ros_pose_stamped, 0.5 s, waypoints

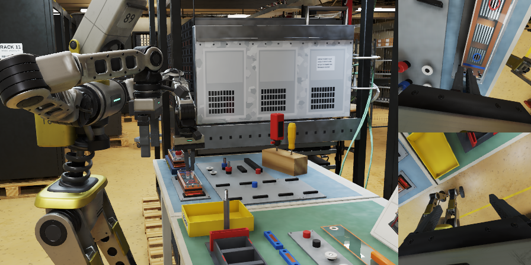R 272 -297 231, 0 0 -100, 0 -100 0, 110. L 322 191 46, 2 -1 -100, -97 -25 -2, 8. Base. Camera 450 -1207 424, -6 98 -17, 100 6 -2
right_pose: {position: {x: 0.2724, y: -0.2970, z: 0.2306}, orientation: {x: 1.000, y: -0.001, z: 0.000, w: 0.000}}
right_gripper: {position: 0.1100}
left_pose: {position: {x: 0.3218, y: 0.1915, z: 0.0459}, orientation: {x: -0.790, y: 0.613, z: -0.012, w: 0.005}}
left_gripper: {position: 0.0079}
base: {forward: 0.0000, left: 0.0000, turn_left: 0.000}

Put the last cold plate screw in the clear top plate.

right_pose: {position: {x: 0.2725, y: -0.2970, z: 0.2305}, orientation: {x: 1.000, y: -0.001, z: 0.000, w: 0.000}}
left_pose: {position: {x: 0.3218, y: 0.1915, z: 0.0458}, orientation: {x: -0.790, y: 0.613, z: -0.011, w: 0.005}}
left_gripper: {position: 0.0201}
